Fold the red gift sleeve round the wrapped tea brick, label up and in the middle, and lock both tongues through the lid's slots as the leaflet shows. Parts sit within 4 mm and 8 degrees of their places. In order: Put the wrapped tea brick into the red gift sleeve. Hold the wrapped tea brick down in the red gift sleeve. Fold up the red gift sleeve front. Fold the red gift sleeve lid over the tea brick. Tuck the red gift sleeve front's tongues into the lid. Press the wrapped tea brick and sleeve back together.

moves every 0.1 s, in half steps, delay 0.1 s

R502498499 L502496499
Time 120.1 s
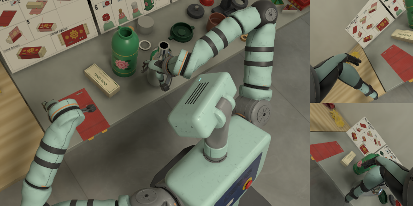C559 R521729409500600500430500572081t513490603i518589604m503590605e600666431 L446732367500600500570500429081t513510603i518411604m503410605e443728290

Rt500499500i500502500
Rt500493497i500508496m500505498
Rt499487493i500515491m500512493
Rt500483489i500518488m500516490
Rt499485489i500516489m500516488
Rt499491491i500512490m500511491
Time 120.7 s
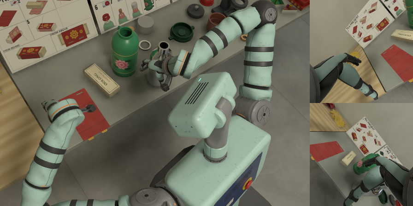C559 R521729409500600500430500572081t512478597i518599599m503600600e599666431 L446732367500600500570500429081t513510603i518411604m503410605e443728290

Ri500508492
Ri500506494
Rt502499499i500504495
Ri500503496
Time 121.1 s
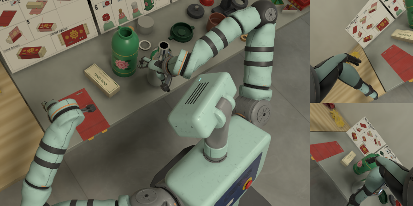C559 R521729409500600500430500572081t511469589i517609593m503610591e599666431 L446732367500600500570500429081t513510603i518411604m503410605e443728290

Ri501503496e491528524
Ri501503496e480556545
R503498501i501502496e476566550 L503498501
Re474570546
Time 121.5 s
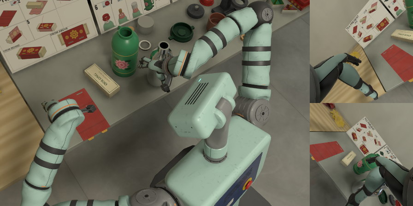C559 R521729408500600500430500571081t513469589i518610592m503611591e598672435 L446732366500600500570500429081t513510603i518411604m503410605e443728290

Ri500501497e469574542
Ri500499500e466576537
Re466576532
Re460578527
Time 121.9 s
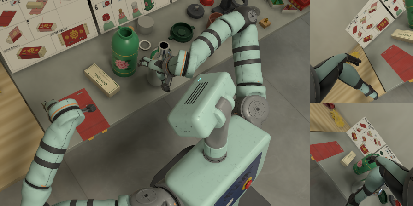C559 R522729409500600500430500571081t513469589i518612589m503611591e592686444 L446732367500600500570500429081t513510603i518411604m503410605e443728290

Re459580521
Re462572514
hold
hold
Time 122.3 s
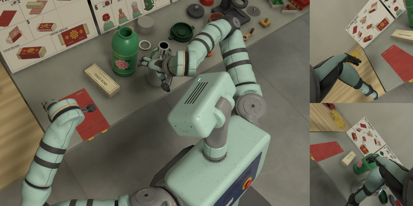C559 R521729409500600500430500571081t513469589i518610590m503611591e584702448 L446732367500600500570500429081t513510603i518411604m503410605e443728290

hold
hold
hold
B500504496
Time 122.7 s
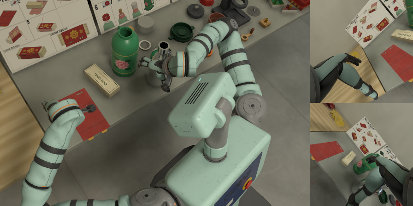C559 R521729409500600500430500572081t513469589i518610590m503611591e583703448 L446732367500600500570500429081t513510603i518411604m503410605e443728290

B498514484
B497528469
B497541455
B496551444
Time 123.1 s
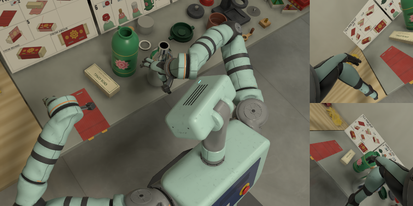C559 R523729407500600500435500576081t513469589i518610590m503611591e586703443 L445731370500600500565500424081t513510603i518411604m503410605e438728292

B496556438
B497557437
B497553440
B496545450
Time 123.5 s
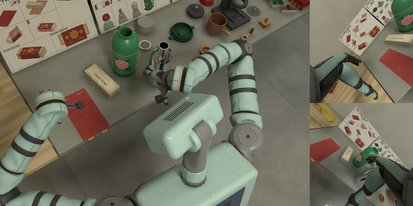C559 R523729398500600500450500587081t513469589i518610590m503611591e593703423 L439732376500600500550500413081t513510603i518411604m503410605e420728301

B497534463
B498519478
hold
hold
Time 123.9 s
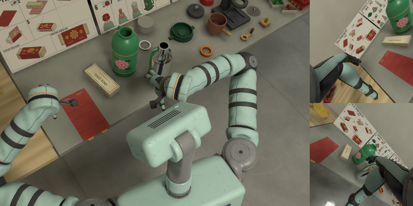C559 R523729393501600500459500591081t513469589i518610590m503611591e596703410 L437732380501600500541500409081t513510603i518411604m503410605e410728310

hold
hold
hold
hold
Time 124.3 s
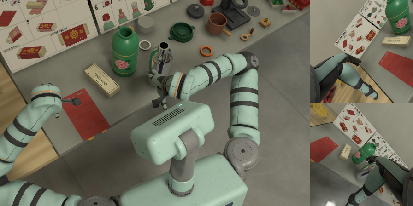C559 R524729394500600500459500591081t513469589i518610590m503611591e595703410 L438732380500600500541500409081t513510603i518411604m503410605e410728309

hold
hold
R503502501499500503500t500504504i500493505m500495504 L516510518500512507500
R499506503498498504500t500510508i500488509m500489508e509524506 L527524540501524513500t500499500
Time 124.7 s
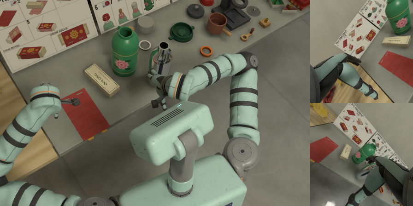C559 R524729394500600500459500591081t513469589i518610590m503611591e595703410 L439732381499600500540500408081t513510603i518411604m503410605e410728309

R498512508495496508500t500511509i500487509m500488509e510534505 L539540563501534521500i500501500m500501500
R499516510495496510500t500509507i500494505m500489508e510546505 L548548579501542525500t499500500i500501500m500501500
R501518509495496510500i500495503m500496503 L554552582501548528500t500499500
R500518507496496509500t500504502m500497502 L554554582502548529500i500501500m500501500
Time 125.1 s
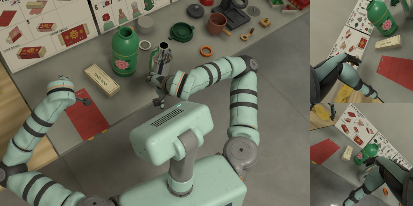C559 R523733396493600496456501590081t513481599i518598599m503597601e598711411 L448743398481598502508504400081t512510603i518412604m503411605e421745327

R497518507496496509500t500502501i500495502 L553554580503548528500m500501500
R497516507495496510500t500506502i499489504m500493502 L551554579503548528500i500501501m500502500
R497516507495496510500t500497498i500500501m500499500 L551554579503548528500
R498518508495496510500t500502500i500501500m500499500 L552554581503550528500t500499501i500501501
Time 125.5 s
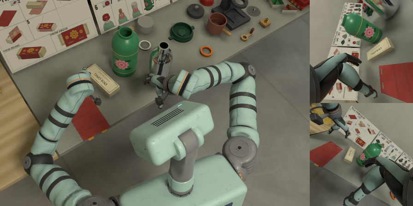C559 R522738398486599492453501588081t513485600i517590603m503593602e601722412 L458756417464592513472502404081t513508604i518413605m503413605e435755338

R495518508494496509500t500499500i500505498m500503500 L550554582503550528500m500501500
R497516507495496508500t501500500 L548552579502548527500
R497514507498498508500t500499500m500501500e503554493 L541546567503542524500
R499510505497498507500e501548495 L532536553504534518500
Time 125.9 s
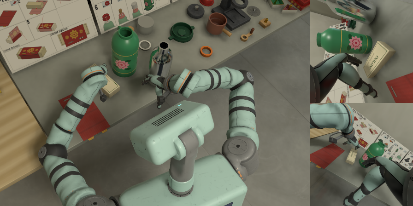C559 R521742400480597487451501587081t514484600i518595601m503596602e603732411 L468768435453584527441493420081t513507604i518415606m503414605e444755345

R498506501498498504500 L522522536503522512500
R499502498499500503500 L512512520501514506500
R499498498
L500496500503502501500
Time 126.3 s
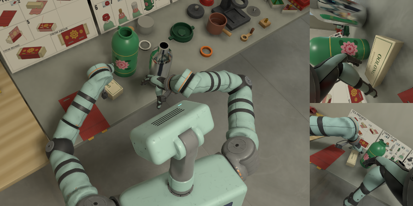C559 R521743401478597486450501587081t513483600i518595601m503596602e603736410 L471772441451581533432489427080t513507604i518415606m503414605e447755347

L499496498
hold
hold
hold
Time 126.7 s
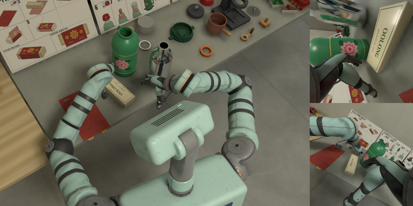C559 R521743401478597486450501587081t513483600i518595601m503596602e603736410 L471772441451580534432490427080t513507604i518415606m503414605e447755347

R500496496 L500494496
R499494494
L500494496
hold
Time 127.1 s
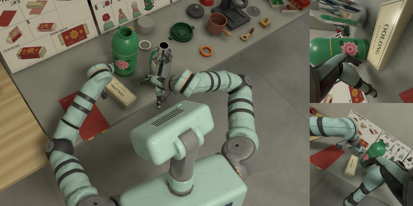C559 R520743400478597486450501587081t513483600i518595601m503596602e603735410 L471771440451580534432490427080t513507604i518415606m503414605e446755347

hold
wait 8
L523502484t500498500
L547506469t500494501i500501500m500502500
L567512457t500499500i500500499
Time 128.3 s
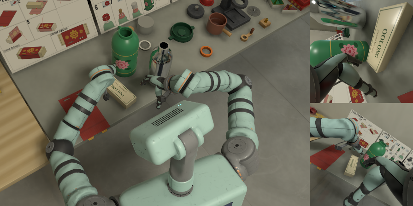C559 R520743400478597486450501587081t513483600i518595601m503596602e603735410 L475772438451580534432490427079t513506604i518415606m503414605e447756347

L579516449499502498500i500500499
L566528458
L543536471t500498500m500503500
L519536486t500492500i500502499m500508500
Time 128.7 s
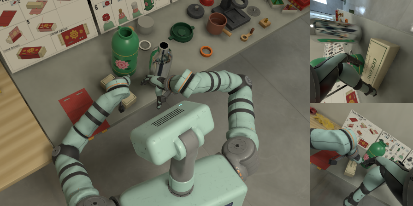C559 R521743400478597486450501587081t513483600i518595601m503596602e603735410 L489777430452580535432490428076t513505604i517419607m504416605e451762345

L506530494t500488500i500506499m500512500
L501520497t500489500m500512500
L499510498t500499500i500494498m500499500
Lt501484499i500504500m500504499
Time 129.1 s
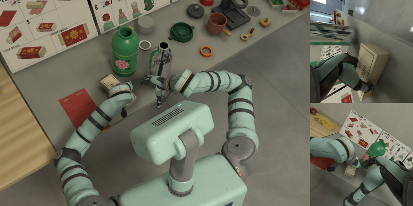C559 R520743400478597486450501587081t513483600i518595601m503596602e603735410 L491783429452581534432490428057t513495605i517425606m503426605e452766343

Lt502469495i500516500m500509498
Lt503461491i500526499m500514498
Lm500515498
Lt503462489i499525497m500519497
Lt502463489i499524497m500518497
Lt502466491i500522498m501517498
Lt501469493i500518499m501515498
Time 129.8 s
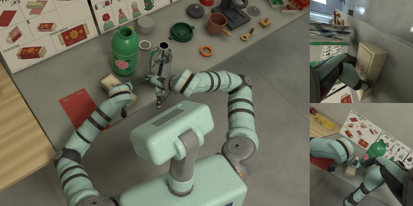C559 R520743400478597486450501587081t513483600i518595601m503596602e603735410 L491784429452581534431490428054t513492605i517425606m503426605e452766343

L500492496t501475496i500514500m501512499
L500468496t500479497i500511500m500510499
L498440497500502500500t500482498i500509500m500509499
L492422486500516500500t500484498i500508500m500510499
Rt500501500i500499500m500499500 L481420472500534500500t500481498i500510500m500511499
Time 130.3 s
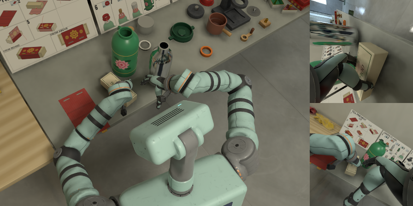C559 R520743401478597486450501587081t513483600i518595601m503596602e603735410 L490778429452581535431490428055t513492605i518425606m504425605e451764345

R499500498499498503500 L471446464500548500500t500475495i499514499m500513498
R498506501498498504500t500503501i500498501m500498501 L465480458500554500500t500471494i499517499m500514498
R498510504496498505500t500505502i500497501 L464496456500558500500t501466492i499520498m500515497e451508455
R497512507495496508500t500500501i500500501 L462500457500558500500t501467492e459508455
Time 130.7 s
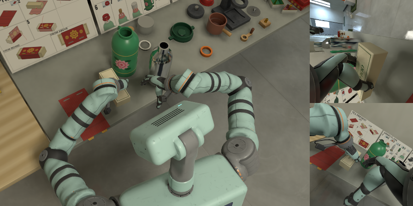C559 R520744401477596485449501586081t513485600i518594601m503595602e603738410 L486767422466581548412490454054t514492605i517425606m503426605e440760340

R499514505496496509500t500503501i500499500 L462502457500558500500t501469493i500518499e463502462
R499516505496498509500t500513503i500491503m500495501 L464502456500560500500t500471494i500516499m501514498e469498468
R499516505495498508500t500503501i500495502m500496502 L462504457500560500500t500475495i500514499m501512498e474496473
R500514507497496507500t500506502i500495502m500498501 L463504459498558501500t499478497i500511500m500510499
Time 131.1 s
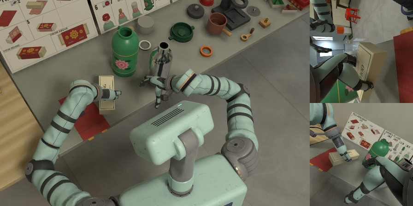C559 R520747403471594481447501585081t513490602i517591603m503593603e605747407 L478768413490580559401489497054t514492605i518425606m503426605e432761331

R497514507496496509500t500494499i500500501m500501501 L464506461497558499500t499480497i500510500
R498516508496498509500t500499500i500498501m500497501 L464506461499558498500t499482498i500508500
R500516507495498508500t500499500m500496501 L464506461500558500500t499483498
R499514505495496508500i500497501m500495501 L464508461500560500500
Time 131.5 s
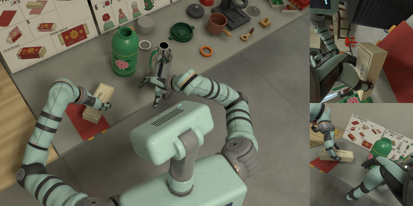C559 R519751405466591477445501583081t513491603i517587605m503590605e606756403 L471770404516580557409490540054t513492605i518425606m504426605e427758326

R499514505498496508500t500506502i500498501m500499501e495544477 L464510461498560501500t499479497i499511500m500511498
R500514507498498508500t500504501i500497500m500498500 L466514464498556501500t500476496i499513500m500512498
R499512505495498508500t500505501i500499500m500500499 L475526475500538500500t500472495i499515500m500513498
R500510504496498505500t500510502i500495501m500497500 L489538486500520500500t501471495i500516500
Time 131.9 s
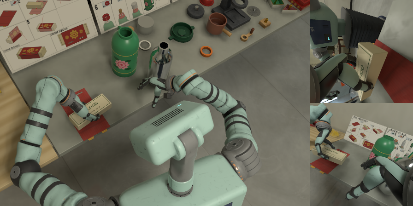C559 R518755407461588473443500582077t513495605i517583606m503586606e606765398 L464774395541580544438489577054t513492604i517425606m503426605e424753327

R501506502498498504500t499500500i501500500m500497500 L498532492
R500502500t500505501i500497501 L500518496
Rt500511501i500493501m500496500
Rt500499500i500501500m500499500 Lt500473495i500515499
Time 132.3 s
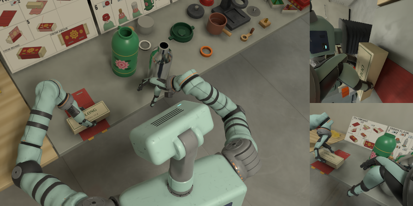C559 R518757407459586471442500581071t513499606i518581606m503583605e606767397 L463780394543580541442490581054t513492605i518425606m503426605e425755326

Rt500503500i500498500m500498500
Rt500491498i500505498m500501500
hold
Lt500474495i499514500
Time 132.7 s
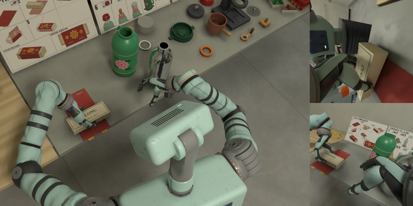C559 R518757407459587471442500581065t513503606i518579606m504581605e606767397 L463781394543580541442490581054t513492605i518425606m503426605e425755326

L501498497500502500500
L498504501t500475496i499513500m501512498
L497510502501502497500
L498510501
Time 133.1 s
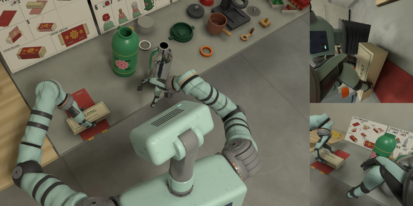C559 R518757407459587471442500581073t513496605i518583605m503582605e606767397 L462782395544580541443490581054t513492605i517425606m504426605e426756327

L502504499
L501500497
L501498497t500481498i500510500m500509499
Lt500494500i500503500m500503500
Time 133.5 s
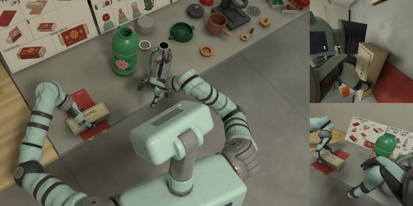C559 R518757407459587471442500581074t513496604i518583605m503582605e606767397 L462784395545580541443490582054t513492605i517425606m504426605e426757327

Lt500501500i500499500m500499500
L501496497t500501500i500498500
L501494497t500501500i500498500m500498500
L502488499t500502500i500498500m500498500
L502480499t500506500i500494500m500494500
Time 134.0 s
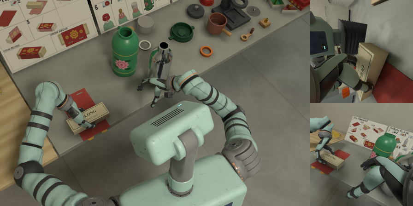C559 R518757407459587471442500581074t513496604i518583605m503582605e606767397 L462783395544580541443490582059t513495605i517423606m504424605e426756327

L501466497t500511499i500491499m500492500
L501456497t500508500m500495500
L501464497i500498500
L502476499i500502500
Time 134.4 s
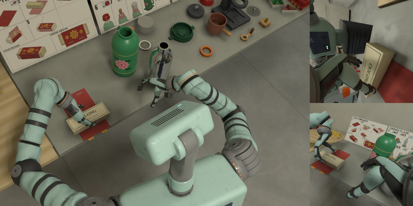C559 R518757407459587471442500581074t513496604i518583605m503582605e606767397 L462777395544580541443490582075t513503604i518415605m504417605e424753327

Li500504500
hold
hold
L501496497
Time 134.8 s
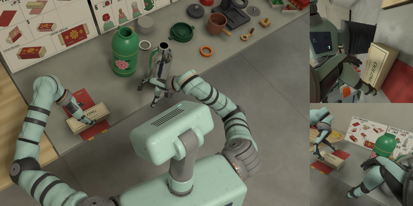C559 R518757407459587471442500581074t513496604i518583605m503582605e606767397 L462775395544580541443490582074t513504605i517418605m504417605e424751328

hold
Li500498500m500506499
Lt500502500i498496500m500524494
Lt500505499i497495499m500541476
Lt500505499i496496499m501538462
Lt500504499i498498499m500523466
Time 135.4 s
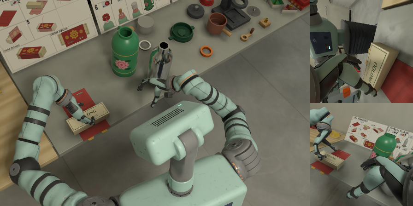C559 R518757407459587471442500581074t513496604i518583605m503582605e606767397 L462774395544580541443490582067t513507604i516413605m505441599e424751328

Lm500508482
Li499498499m501501495
Li499498499m501500496
R497498499499500503500 L501498497498498501500t500497501i499503501
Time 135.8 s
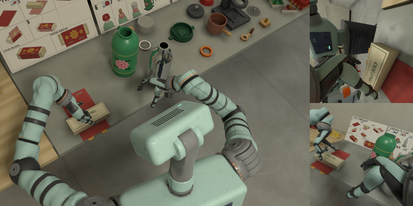C559 R518757407459587471442500581074t513496604i518583605m503582605e606767397 L462774395544580541443490582059t513510603i514414605m505463565e424751328

R481508500495500508500 L503498493494488501500t500492501i499507498
R460522503489500516500 L506496487489476502500t500489497i500512491
R436538506482500525500e445568452 L506498480484464500500t500488492i500510489
R418548508479502531500e431576437 L507498477478454499500t499489487i500509487e490518469
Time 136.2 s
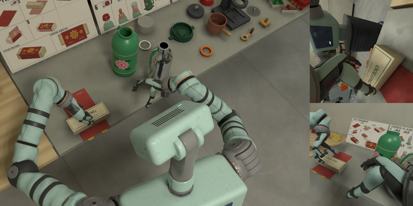C559 R511761408452581465441500581074t513496604i518583605m503582605e603772394 L463775393538583541433494574044t513501604i513426601m506463563e423752326

R412552505479502534500e431568432 L507496477477450500500t499490489i500509493
R412554505477502535500e433556433 L509496476477450500500t500489493i500509497
R415556503479502531500e436544438 L510498475477450500500t500498500i500501500
R421558494483502527500e452528452 L512498477476450498500t501490497i502508497m500500498
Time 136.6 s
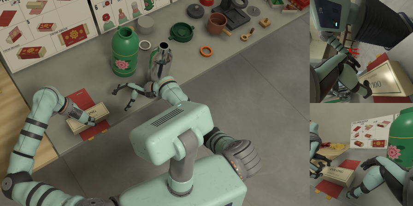C559 R491772409435559453442501581074t513496604i518583605m503582605e589786380 L464775388522590537410504543026t513488591i513436592m506463563e419754318

R440550485492502517500e477514474 L510498478477450500500t500497499i500501499m499500500
R462538481e488508484 L508498479477450500500t500492497i501509498m500500499
R481522484 L510500478477450500500t500502500i499499501m500500501
R492508491t500503500i500496500m500498500 L510502478477450500500t500500499i500502500
